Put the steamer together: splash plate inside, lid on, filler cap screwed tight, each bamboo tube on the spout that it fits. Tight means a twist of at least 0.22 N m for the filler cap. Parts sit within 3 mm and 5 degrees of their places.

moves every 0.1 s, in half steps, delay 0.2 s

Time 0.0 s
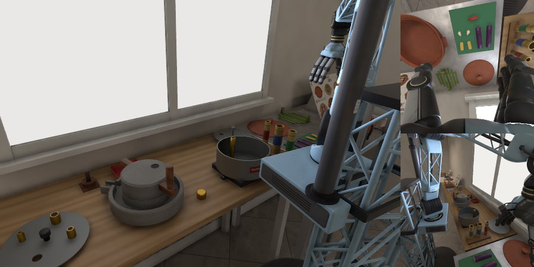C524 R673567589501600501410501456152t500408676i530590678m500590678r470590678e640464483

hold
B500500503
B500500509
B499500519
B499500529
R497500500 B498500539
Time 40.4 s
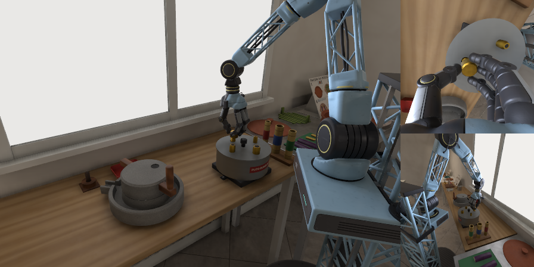C524 R542616523508599493578489439033t500476676i530512675m500533680r470512675e611469485

R500500502498500500500e505506513
R500500500e501502504
hold
hold
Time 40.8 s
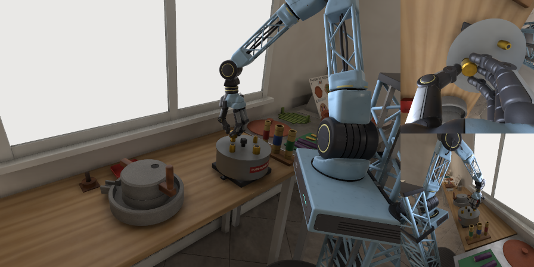C524 R541616524508599491578488439033t500476676i530512675m500533680r470512675e613471491

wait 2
R500500500
R498506500e504508517
R498510500498500498500t500514496m500474492e507514526
R500512500e509514526
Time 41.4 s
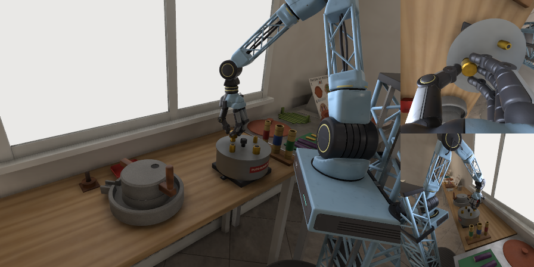C524 R541617524508599491578488439033t500476676i530512675m500533680r470512675e613471491

R500510500e509512523
R500510498e510510521
R500512500e510512521
R500512500e510512521
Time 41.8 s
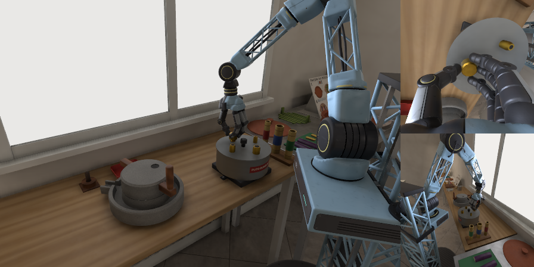C524 R541619524509599490578486439033t500475676i530512675m500532680r470512675e615474496

R500508500e509508516
hold
hold
R500500500
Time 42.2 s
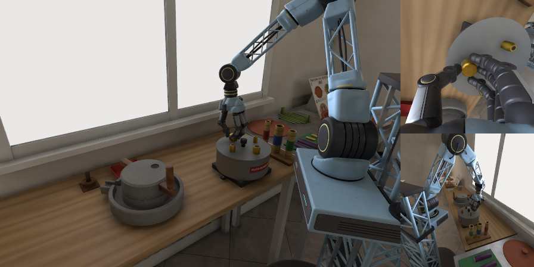C524 R541621524509599490578487439033t500476676i530512675m500533680r470512675e616476500

hold
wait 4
R500502500503528503500
R502502500507560504500
R504502501510584502500
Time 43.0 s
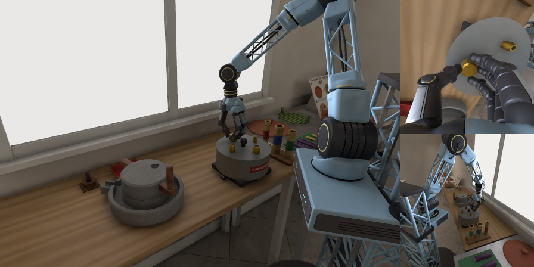C524 R541621524509599490577487438033t500476676i530512675m500533680r470512675e617476500

R502502498510598500500
R502502498508606500500
R502502498504608501500
R502502498502608500500
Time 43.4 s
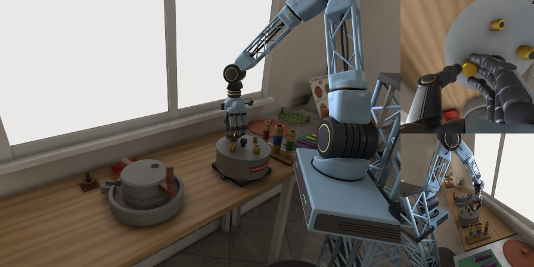C524 R542620524502600493526493404033t500476677i530512675m500532679r470512675e613471490

R502502498500604500500
R501502496500602500500
R499502496500600500500
R499502496500598500500
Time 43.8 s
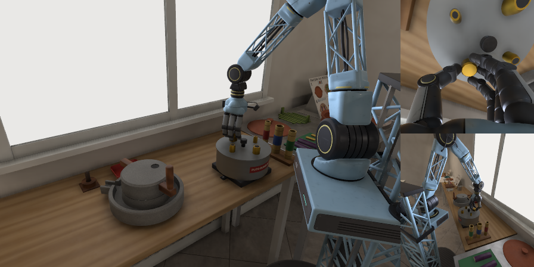C524 R543621524497600494453494412033t500475677i530512675m500532679r470512675e609467482

R497502495500594498500
R497502495500592498500
R497504495500590500500
R497504497502586500500
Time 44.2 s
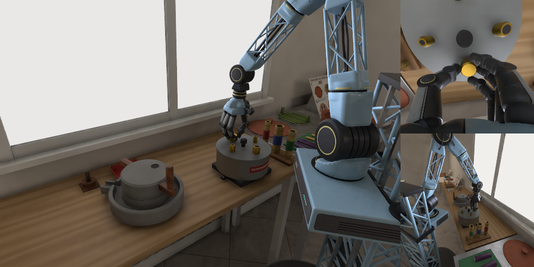C524 R543621523495600498407494463033t500474677i530512675m500531679r470512675e605465475

R495502497502584500500
R495502497500584500500e488498487
R495504497500582500500t500517494m500478493
R494504499500582500500
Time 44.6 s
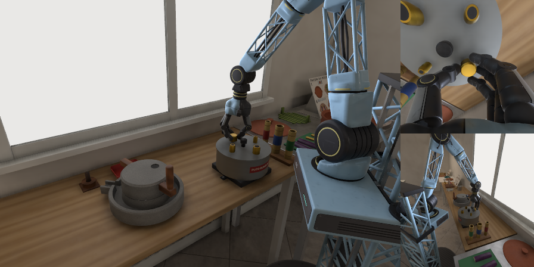C524 R543621522494600502403494523033t500474677i530512675m500530679r470512675e602464469

R492502498500580500500
R492502498500580500500
R492504498502580500500
R492504498502580500500
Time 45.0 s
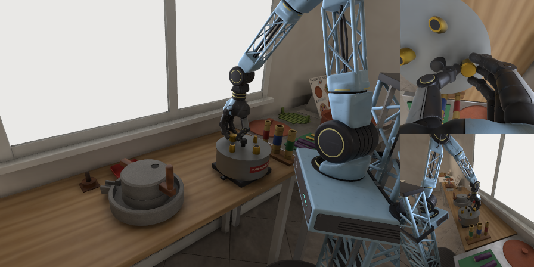C524 R543621522496600504432494573033t500474677i530512675m500530679r470512675e599464467

R492502500500580500500
R491502502500580500500
R491502502500582498500
R491502502502582498500
